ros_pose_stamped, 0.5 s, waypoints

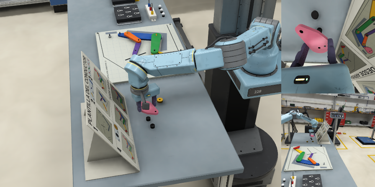R 248 -567 75, 1 0 -100, 29 -96 1, 53. Base. Camera 1344 -707 1061, -76 10 -64, 17 98 -5
pose: {position: {x: 0.2479, y: -0.5671, z: 0.0746}, orientation: {x: 0.989, y: 0.148, z: 0.006, w: 0.002}}
gripper: {position: 0.0534}
base: {forward: 0.0000, left: 0.0000, turn_left: 0.000}

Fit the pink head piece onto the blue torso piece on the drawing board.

pose: {position: {x: 0.0482, y: -0.5769, z: 0.0749}, orientation: {x: 0.937, y: 0.350, z: 0.003, w: 0.006}}
gripper: {position: 0.0434}
